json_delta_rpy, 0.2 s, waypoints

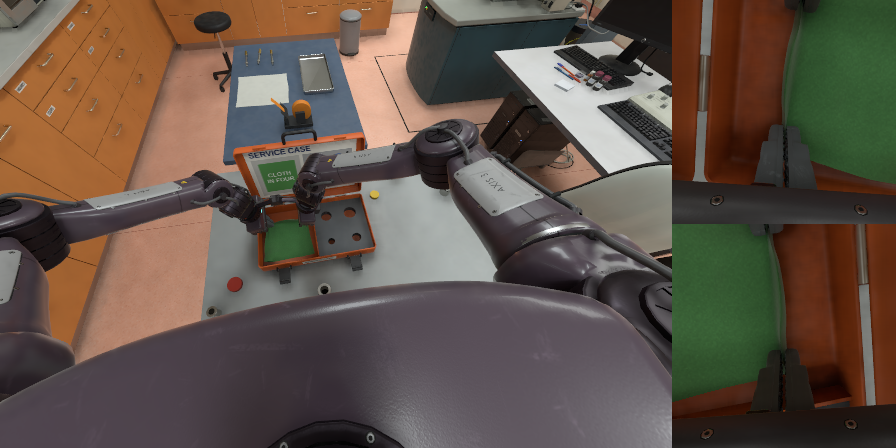R 522 39 807, 17 21 -96, 99 -4 17, 3. L 522 153 808, 18 -21 -96, -98 -4 -17, 2. Base. Head -10 62. Camera 119 -10 1501, 46 -8 -88, -17 -98 0

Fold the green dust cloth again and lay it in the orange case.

{"right": {"position": {"x": 0.5, "y": 0.0, "z": -0.2}}, "left": {"position": {"x": 0.2, "y": -0.2, "z": -0.5}, "rotation": {"roll": 0.0, "pitch": 0.1, "yaw": 0.0}, "grip": 0.00}, "base": {"forward": 0.0, "left": 0.1, "turn_left": 0.0}}
